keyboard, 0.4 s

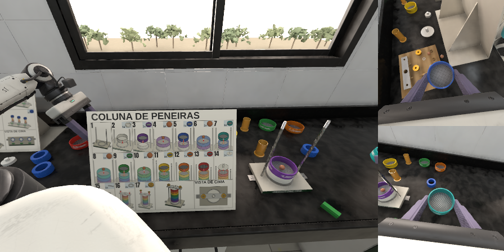R 595 320 294, -3 69 72, 100 0 4, 81. L -335 356 451, 50 87 -3, -5 0 -100, 80. Base. Head 43 35. Camera 1366, 0 57 82, 100 0 0

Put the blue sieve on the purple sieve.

R> x5 L> d49 r26 w78 q3 x5
